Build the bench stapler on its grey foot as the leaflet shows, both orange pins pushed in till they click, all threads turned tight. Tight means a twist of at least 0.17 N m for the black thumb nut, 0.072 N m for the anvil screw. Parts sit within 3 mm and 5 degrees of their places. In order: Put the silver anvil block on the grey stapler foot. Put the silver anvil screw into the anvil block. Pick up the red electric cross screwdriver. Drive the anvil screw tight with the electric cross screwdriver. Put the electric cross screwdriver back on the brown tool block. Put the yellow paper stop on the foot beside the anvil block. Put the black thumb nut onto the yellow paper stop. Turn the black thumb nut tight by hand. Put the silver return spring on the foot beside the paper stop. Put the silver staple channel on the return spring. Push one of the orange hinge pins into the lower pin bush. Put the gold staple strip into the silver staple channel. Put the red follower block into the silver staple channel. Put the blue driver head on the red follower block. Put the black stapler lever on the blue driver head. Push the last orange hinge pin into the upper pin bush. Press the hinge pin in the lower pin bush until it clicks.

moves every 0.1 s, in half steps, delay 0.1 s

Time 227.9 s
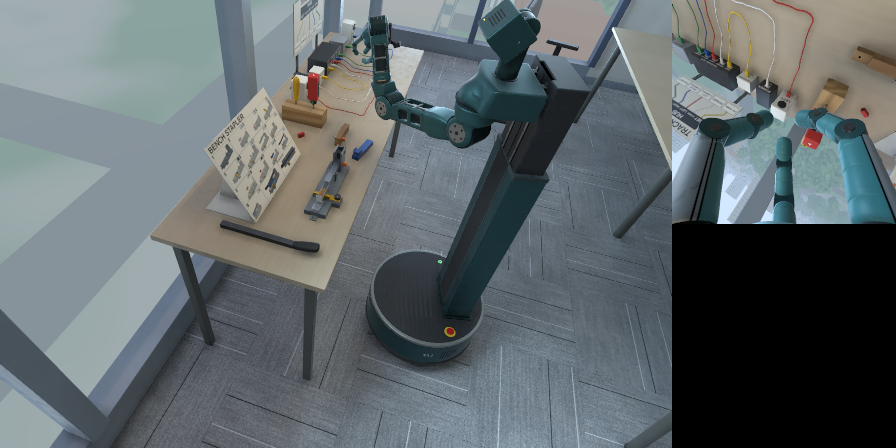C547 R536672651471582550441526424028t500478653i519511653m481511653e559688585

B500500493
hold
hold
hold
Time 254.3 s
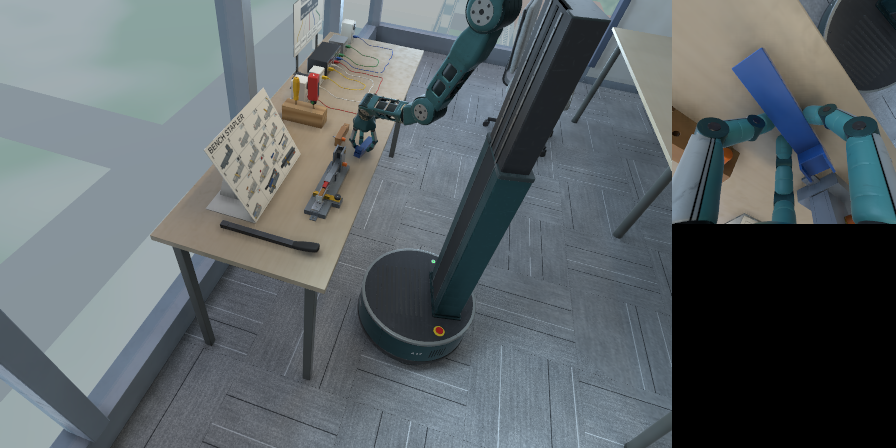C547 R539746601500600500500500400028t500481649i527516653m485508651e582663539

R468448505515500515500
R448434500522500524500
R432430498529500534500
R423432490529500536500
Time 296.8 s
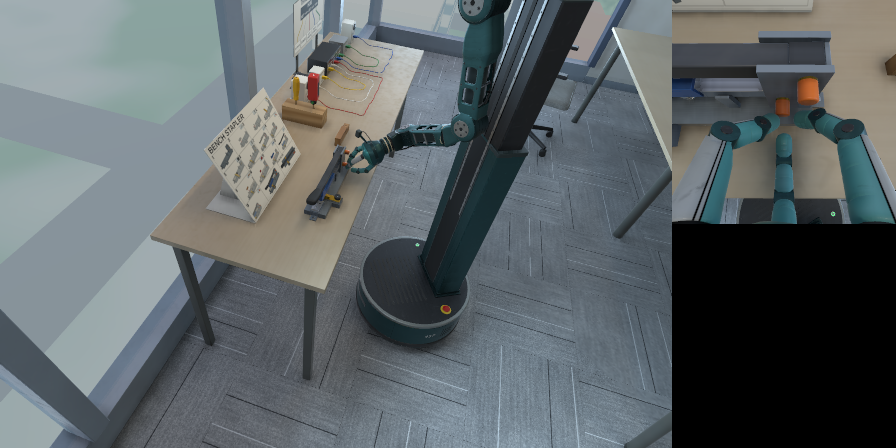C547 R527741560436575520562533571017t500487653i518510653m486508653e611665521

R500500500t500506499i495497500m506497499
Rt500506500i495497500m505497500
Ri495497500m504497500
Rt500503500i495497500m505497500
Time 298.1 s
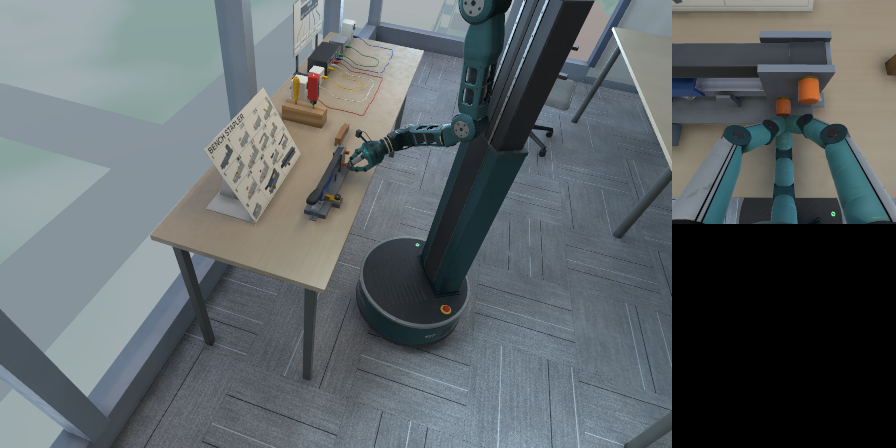C547 R527741560436575520562533571000t500494653i508505653m493504654e611665521

R491500502m506496496
R491498504t500508496i492495495m510494494
R488498506t500517490i481489487m521488485
R486498507t500525483i472484476m531482474
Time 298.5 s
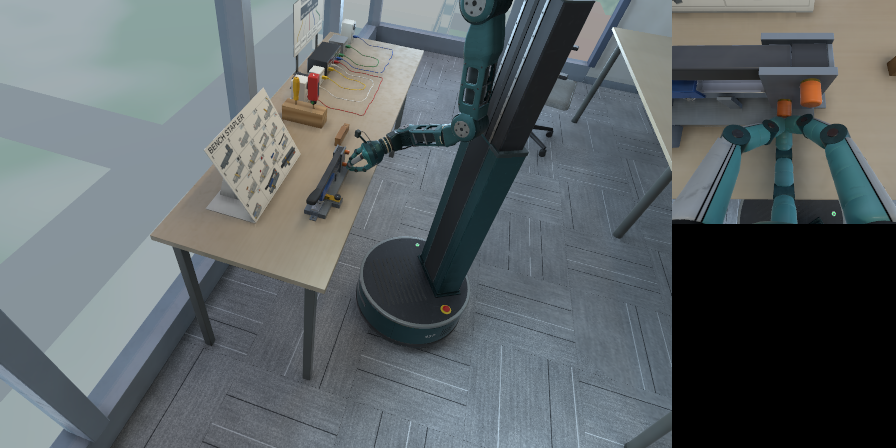C547 R527741560437575520562534571000t500494653i507504652m493504653e611665522

R484498507t500526483i471483476m531482473
Rt500525483
hold
hold
R504492501
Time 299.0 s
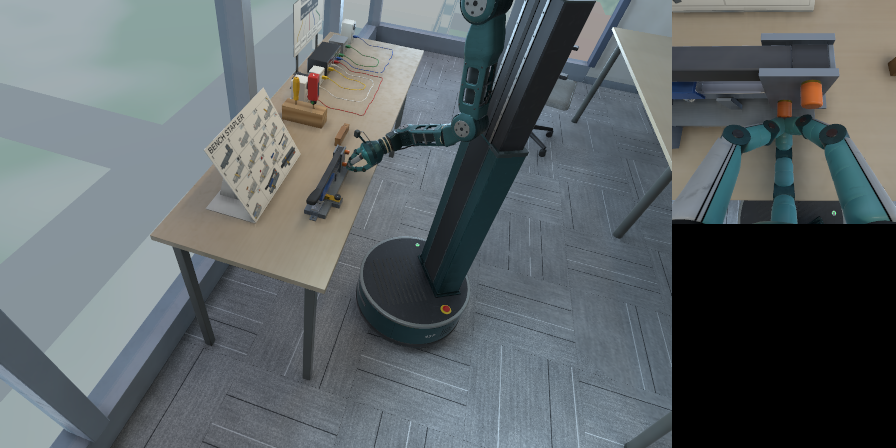C547 R526741560437575520562533571000t500495652i506503651m494503653e611665523

R522488495500500500500t500524484i473484477m530483474
R547484490495498485500t500513490i484490486m519489484
R564478488491496465500t500489499i505503497m496502496
R563478492489494450500t500479500i521512501m480511499
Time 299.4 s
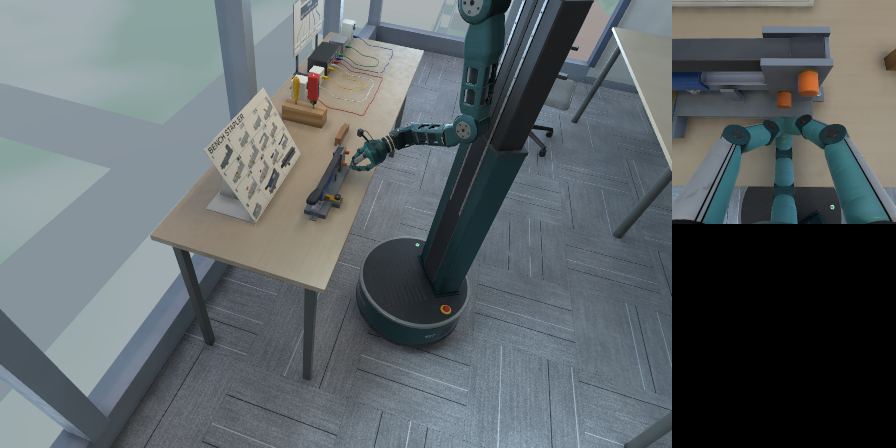C547 R531739559440578518563532571000t500494652i506503651m494503653e613664518

R552480495484492443500t500475501i522513502m478513501
R542478497482492443500t500480502m480511503
R534474495486494452500t500490500
R521468486498498491500
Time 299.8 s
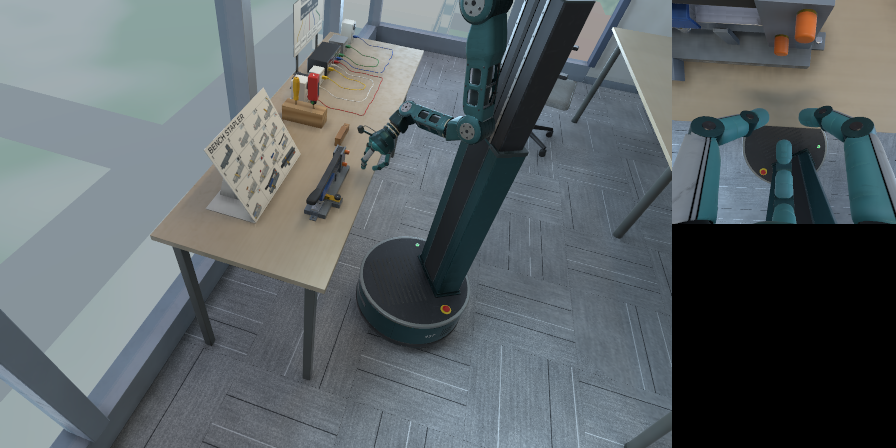C547 R544735557474596506568514572042t500470652i525515652m475514652e613664518

R509462477511504535500t500499500
R506458473516508557500
R502460474518510559500
R498474479515508551500
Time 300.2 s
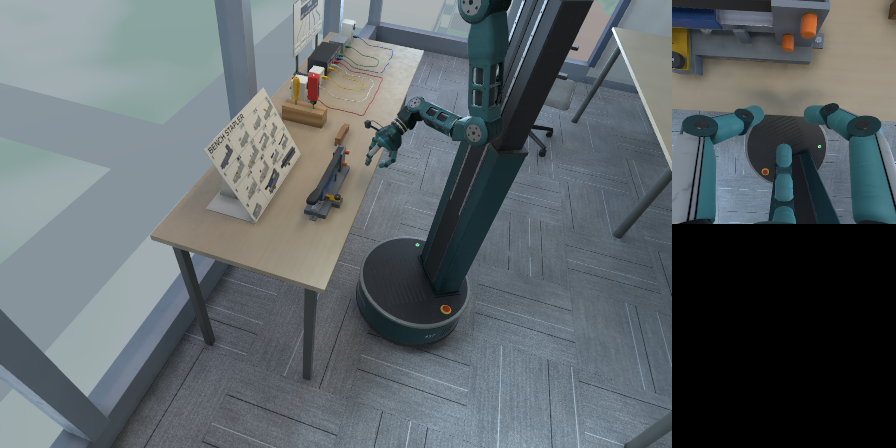C547 R547727553460591511566521572050t500467652i529516652m471517653e618660507

R495488487512506538500
R493496496505504522500
R498498502
hold
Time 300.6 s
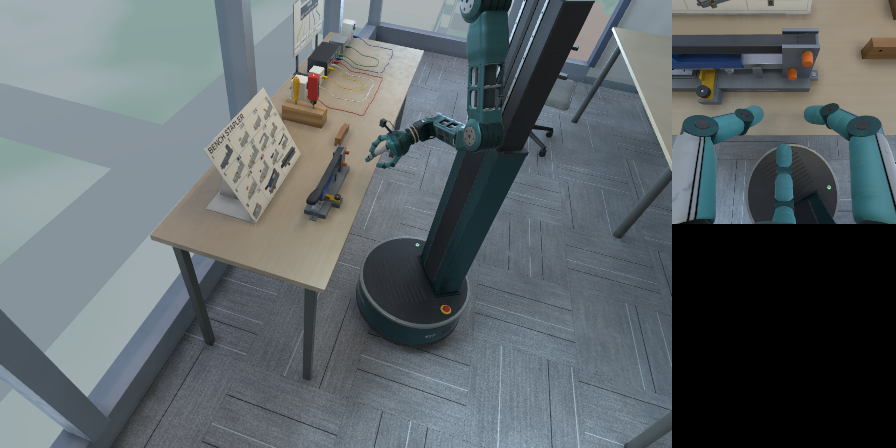C547 R546722550437575520562533571050t500467653i529517652m471517653e611655494

hold
hold
hold
hold
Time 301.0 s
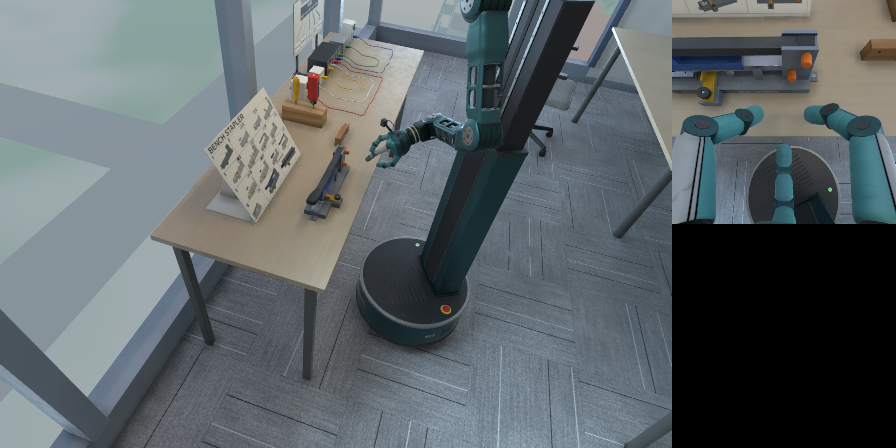C547 R546722550436574520562534571050t500467653i529517652m471517653e610655494

hold
hold
hold
hold
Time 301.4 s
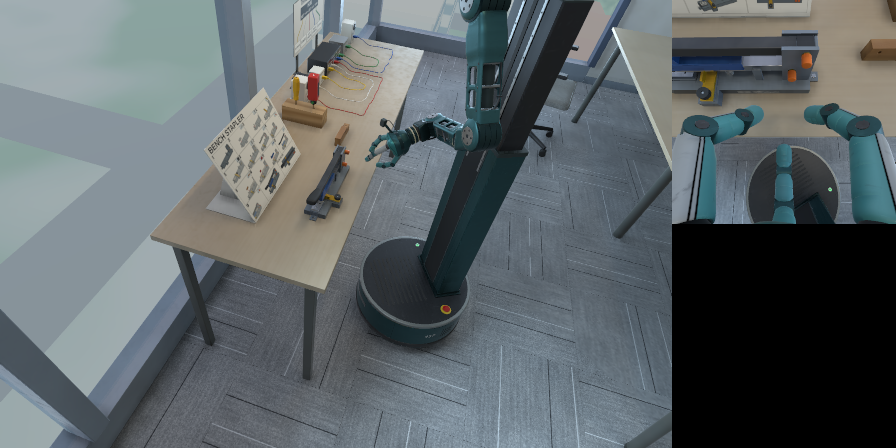C547 R546722550436574520562534571050t500467653i529517652m471517653e610655494

hold
hold
hold
hold
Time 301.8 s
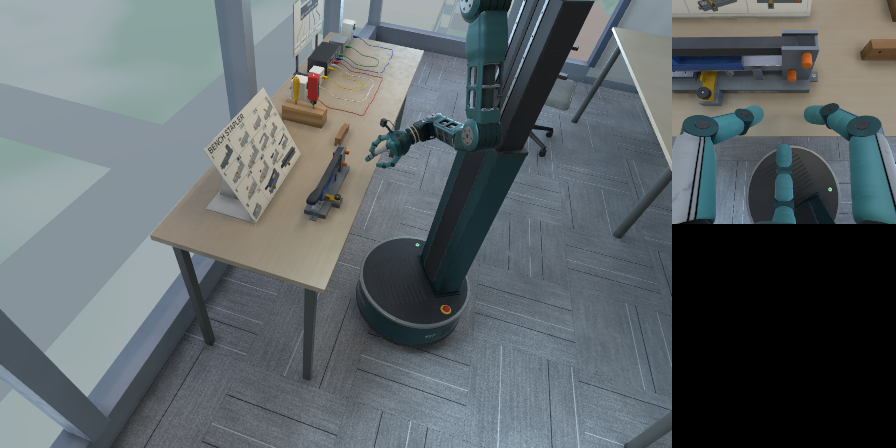C547 R546722550436574520562534571050t500467653i529517652m471517653e610655494

hold
hold
hold
hold
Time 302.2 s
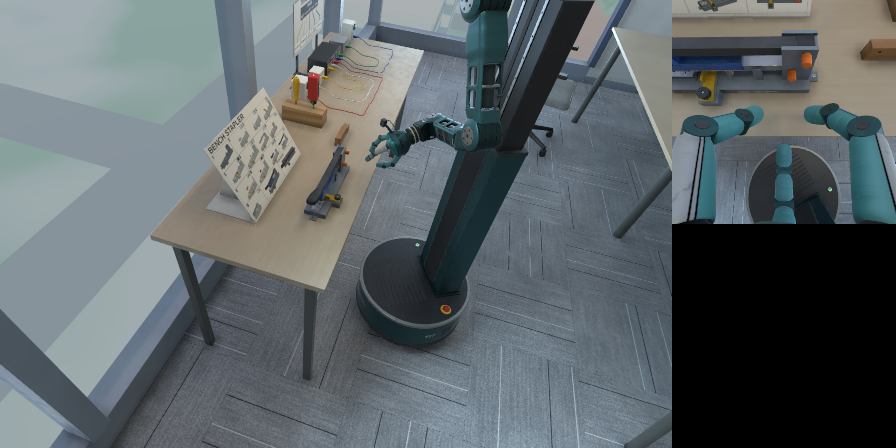C547 R546722550436574520562534571050t500467653i529517652m471517653e610655494

done
